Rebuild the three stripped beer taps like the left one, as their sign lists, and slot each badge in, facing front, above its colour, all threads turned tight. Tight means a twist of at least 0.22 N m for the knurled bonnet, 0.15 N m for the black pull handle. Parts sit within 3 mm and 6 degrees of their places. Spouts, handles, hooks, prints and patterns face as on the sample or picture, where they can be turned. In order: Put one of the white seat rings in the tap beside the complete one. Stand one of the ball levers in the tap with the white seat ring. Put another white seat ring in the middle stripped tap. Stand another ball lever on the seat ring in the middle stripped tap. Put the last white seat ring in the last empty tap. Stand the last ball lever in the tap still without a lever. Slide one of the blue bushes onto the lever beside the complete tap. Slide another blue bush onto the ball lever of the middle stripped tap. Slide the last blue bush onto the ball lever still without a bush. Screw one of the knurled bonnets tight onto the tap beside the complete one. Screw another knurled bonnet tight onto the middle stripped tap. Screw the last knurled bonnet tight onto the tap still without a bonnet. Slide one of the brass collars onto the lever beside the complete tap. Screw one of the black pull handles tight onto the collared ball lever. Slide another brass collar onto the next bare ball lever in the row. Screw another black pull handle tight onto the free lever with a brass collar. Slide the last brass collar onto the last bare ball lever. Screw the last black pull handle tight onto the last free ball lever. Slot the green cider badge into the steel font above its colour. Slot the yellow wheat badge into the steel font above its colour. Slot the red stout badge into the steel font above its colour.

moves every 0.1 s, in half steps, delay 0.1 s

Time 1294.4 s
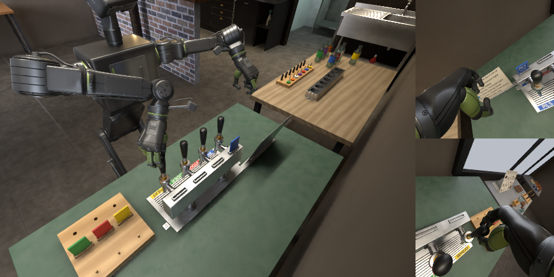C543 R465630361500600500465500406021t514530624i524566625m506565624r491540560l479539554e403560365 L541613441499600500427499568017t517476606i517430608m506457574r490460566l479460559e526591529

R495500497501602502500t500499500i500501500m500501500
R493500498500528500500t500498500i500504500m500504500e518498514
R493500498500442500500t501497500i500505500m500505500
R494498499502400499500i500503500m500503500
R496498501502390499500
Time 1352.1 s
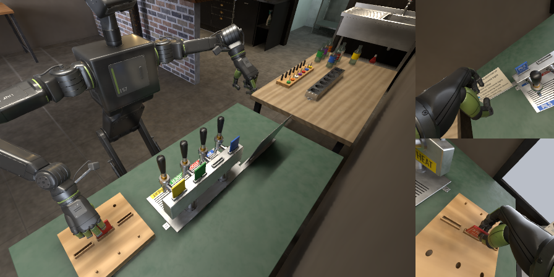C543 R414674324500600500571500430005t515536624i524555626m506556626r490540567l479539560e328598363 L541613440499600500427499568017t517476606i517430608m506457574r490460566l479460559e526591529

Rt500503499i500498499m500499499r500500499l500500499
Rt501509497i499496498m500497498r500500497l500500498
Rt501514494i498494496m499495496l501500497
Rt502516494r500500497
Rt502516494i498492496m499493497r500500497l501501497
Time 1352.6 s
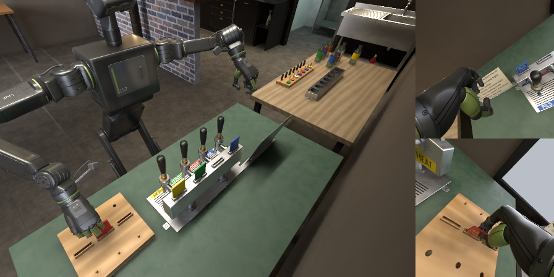C543 R414674324500600500571500430002t515537624i524553626m506553625r490540564l479539558e328598363 L541613440499600500427499568017t517476606i517430608m506457574r490460566l479460559e526591529

Rt502515496i498490497m500493498r500500497
Rr500500497l500500498
Rr500500497l500500498
R500488503
R498470501r500501497l500501498
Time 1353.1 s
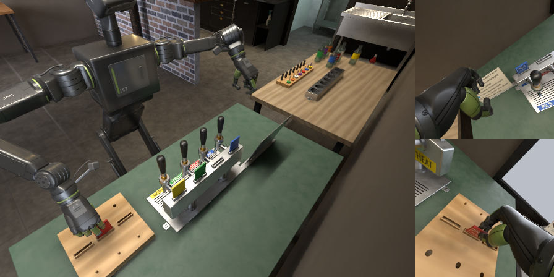C543 R414673324500600500571500430001t515537625i524553626m506553625r490540559l479540554e328598363 L541613440499600500427499568017t517476606i517430608m506457574r490460566l479460559e526591529

R508452504
R522438508
R541428511498500501500t501515494r500501499l500501499
R557422514498500504500e540476476
R566418517e553466471
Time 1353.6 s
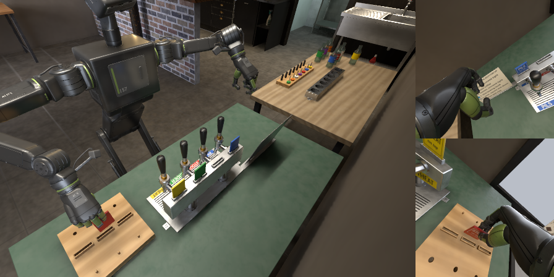C543 R420658325500600499571500430001t515537624i524553626m506553626r490541557l478541552e329597362 L541613440499600500427500568017t517476606i517430608m506457574r490460566l479460559e526591529

R569418517497500502500t502515495r499501499l500500499e561466470
R570420519495500504500
R573420519
R574424520498500501500
R576430522497500502500
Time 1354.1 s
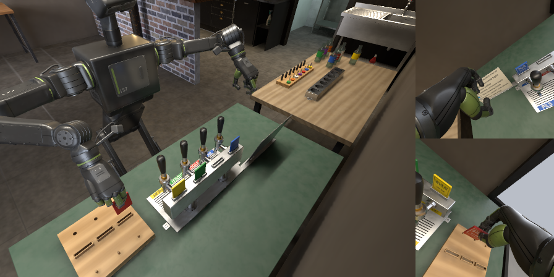C543 R440637329497600497571500430001t515537624i524553626m506553626r490542556l478542551e345588355 L541613440499600500427500568017t517476606i517430608m506457574r490460566l479460559e526591529

R579436527497500502500
R583442531497500502500
R587446533497500502500e595454502
R588454538
R589462542498500501500
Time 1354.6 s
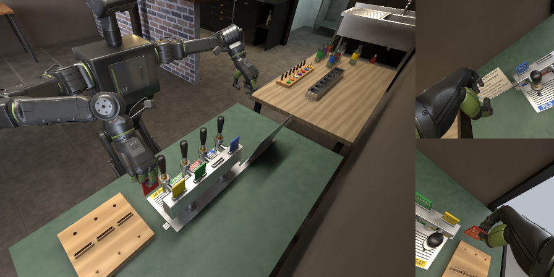C543 R464621336494600494571500430001t515537624i524553626m506553626r490542556l478542551e369576352 L541613440499600500427499568017t517476606i517430608m506457574r490460566l479460559e526591529

R590472544497500502500
R591480548497500502500
R591486551
R589492552497500500500
R589496552496500501500
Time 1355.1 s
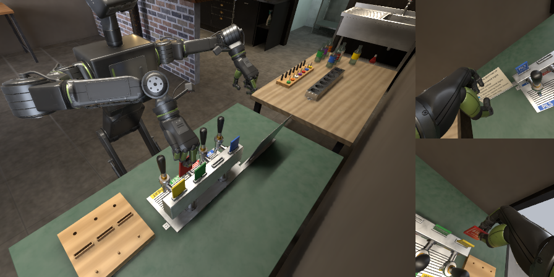C543 R489615349492599493571501430001t515537624i524553626m506553626r490542556l478542551e396570358 L541613440499600500427499568017t517476606i517430608m506457574r490460566l479460559e526591529

R587502556497500502500
R585506560497500502500
R579512562496500501500
R569520563496500501500
R545532561
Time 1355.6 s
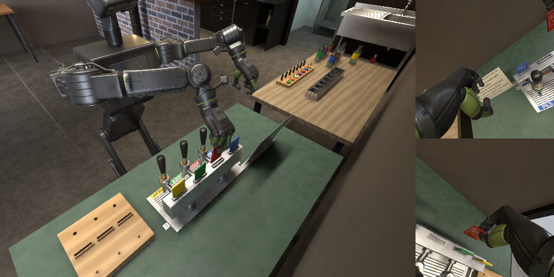C543 R514617365489599489571500430001t515537624i524553626m506553626r490542556l478542551e423570373 L541613440499600500427499568017t517476606i517430608m506457574r490460566l479460559e526591529

R516544556498500501500
R493550546
R481554538
R479550529498500501500
R485542520t503515495i497491496r500501500
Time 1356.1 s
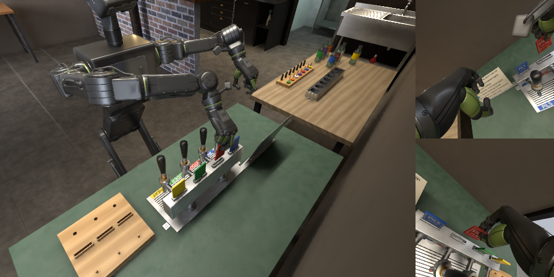C543 R516631378488599488571500430001t515537624i524553626m506553626r490542556l478542551e430575378 L541613440499600500427500568017t517476606i517430608m506457574r490460566l479460559e526591529

R493532513
R495524507
R494512502
hold
hold
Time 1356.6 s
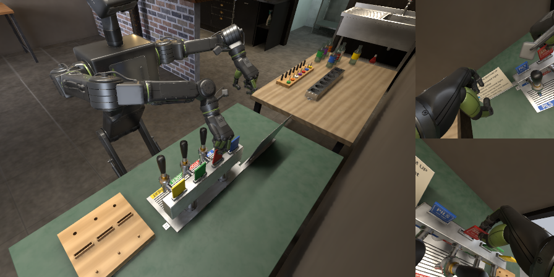C543 R515638380487598487571500430001t515537624i523553626m506553626r490543556l478542551e431578378 L541613440499600500427499568017t517476606i517430608m506457574r490460566l479460559e526591529

R497498500
hold
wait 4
R494496499
hold
hold
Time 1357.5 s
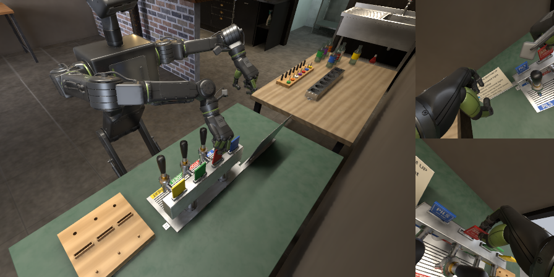C543 R515638380487598487571500430001t515537624i523553626m506553626r490543556l478542551e431578378 L541613440499600500427499568017t517476606i517430608m506457574r490460566l479460559e526591529

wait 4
R496498501497500500500
R494500502493500498500
R494504502495500497500
R497506500
R499506498
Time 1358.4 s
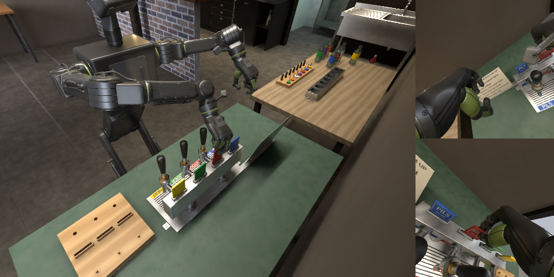C543 R515639380489598484571497430001t515537624i523553626m506553626r490543556l478542551e431578378 L541613440499600500427499568017t517476606i517430608m506457574r490460566l479460559e526591529

R500504500
R500504503
R499502508
R500500510
R502498509
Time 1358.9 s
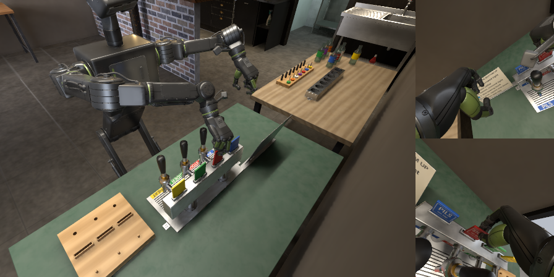C543 R515640381489598484571497430001t515537624i523553626m506553626r490543556l478542551e432579378 L541613440499600500427499568017t517476606i517430608m506457574r490460566l479460559e526591529

R498500504503500498500e503514498
R493502498507500492500e490520480
R490502490511502489500
R489504489511500489500
R491506492508500491500
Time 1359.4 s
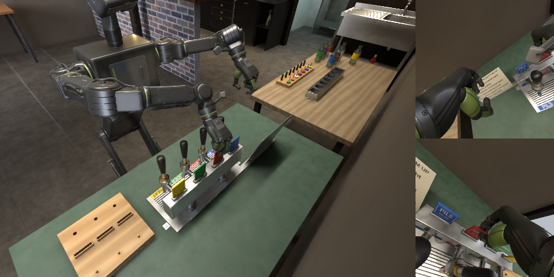C543 R515641381494599490570497429001t515537624i523553626m506553626r490543556l478542551e430581375 L541613440499600500427499568017t517476606i517430608m506457574r490460566l479460559e526591529

R492506493507500492500
R495506497506500495500
R496506498
R497506500
hold
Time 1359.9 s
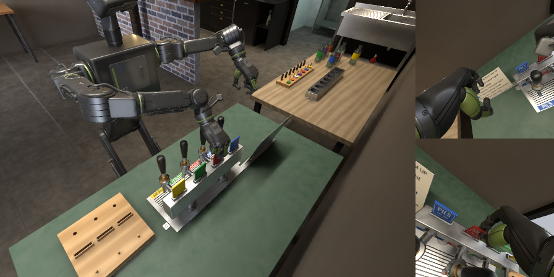C543 R515644380499600495570497429001t515537624i523553626m506553626r490543556l478542551e426583371 L541613440499600500427499568017t517476606i517430608m506457574r490460566l479460559e526591529

hold
Rt502512497i499493498m499495498
Rt501504499i500498499m500498499
Rt500499500i500501500m500501500
Rt500497500i500503500m500503500
Rt500495500i499505500m500505500
Rt500490499i499513499m500512499r500498503l501499504
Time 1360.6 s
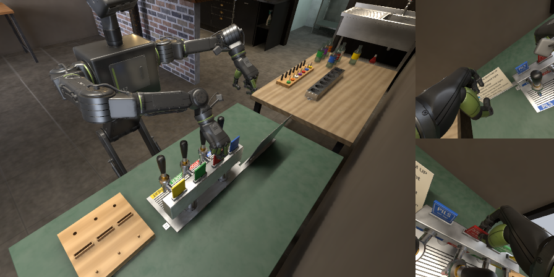C543 R515644380499600495570497429005t515535625i524555626m506555626r490543556l478542551e426584371 L541613440499600500427499568017t517476606i517430608m506457574r490460566l479460559e526591529

R496496501t500494500i500510500m500509500r500499503l500499503
Ri501506500r500498507l501498506
Rt500501500r500500504l500499503
Rt500501500r500500504l500500503
Rr500500502l500500502
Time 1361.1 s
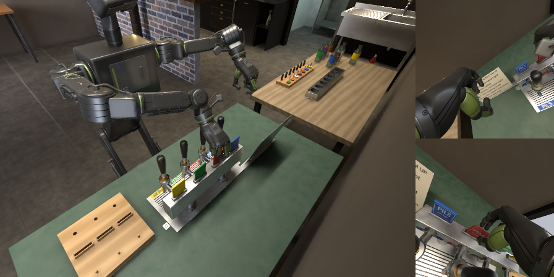C543 R514644380499600495570497429023t515528625i524566626m506565625r490541562l478539556e426584371 L541613440499600500427499568017t517476606i517430608m506457574r490460566l479460559e526591529

Rr500500502
hold
Rr500499501l501500501
R497494500r500499501
R497474500
R496452498t500495500i500505500m500505500r500500501
R485432487500498500500t500483500i500517500m500517500
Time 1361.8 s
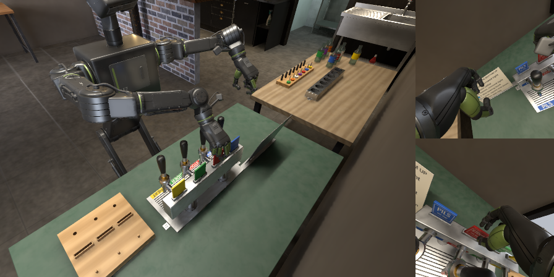C543 R515640380499600495570497429023t515528625i524566626m506565626r490540565l479539559e426581371 L541613440499600500427499568017t517476606i517430608m506457574r490460566l479460559e526591529

R471418472500496500500t500472500i500526500m500526500
R455418459502494499500i500522500m500522500
R445422449502494499500i500512499
R431432450503494500500
R420444459503494500500
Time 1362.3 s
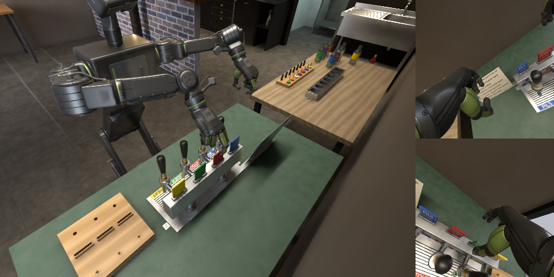C543 R506622372500600495573497432078t515500625i524593626m506593626r490540566l479539559e415573365 L541613440499600500427499568017t517476606i517430608m506457574r490460566l479460559e526591529

R405462470503494500500
R396476485503494500500
R391490504
R395496521503496500500
R402498537503494500500
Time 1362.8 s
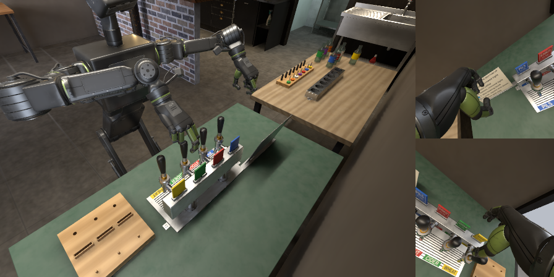C543 R481613366500600498576498435080t515499625i524594625m506594626r490540566l479539559e390570356 L541613440499600500427499568017t517476606i517430608m506457574r490460566l479460559e526591529

R413500545501494502500
R432500546501496502500
R448500544
R465500533501498502500
R478500520
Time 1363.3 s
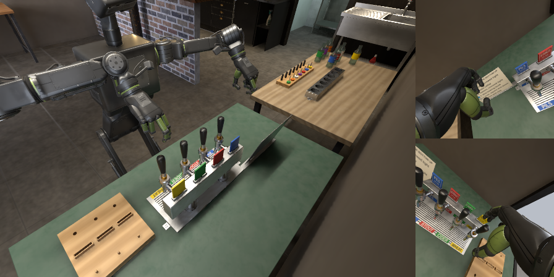C543 R460613377501600499579499439080t515499625i524594625m506594626r490540566l479539559e374571354 L541613440499600500427499568017t517476606i517430608m506457574r490460566l479460559e526591529

R487500510
R495498504503500500500
hold
hold
hold
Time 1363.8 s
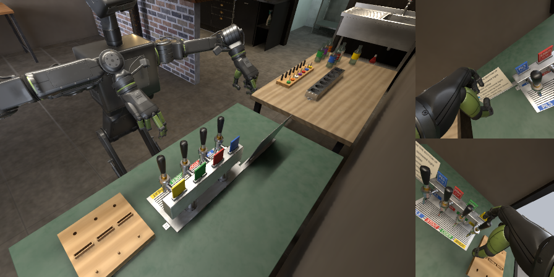C543 R457613380500600500580500439080t515499625i524594625m506594626r490540566l479539559e372571354 L541613440499600500427499568017t517476606i517430608m506457574r490460566l479460559e526591529

hold
hold
R498500501
hold
hold
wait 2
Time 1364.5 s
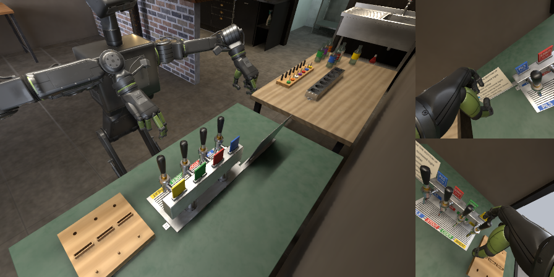C543 R457613380500600500579500439080t515499625i524594625m506594626r490540566l479539559e373571354 L541613440499600500427499568017t517476606i517430608m506457574r490460566l479460559e526591529

hold
hold
hold
hold
hold
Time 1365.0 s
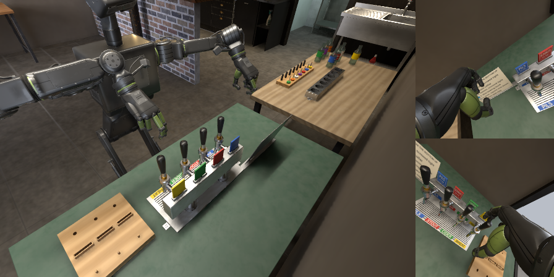C543 R457613380500600500580500439080t515499625i524594625m506594626r490540566l479539559e373571354 L541613440499600500427499568017t517476606i517430608m506457574r490460566l479460559e526591529

done
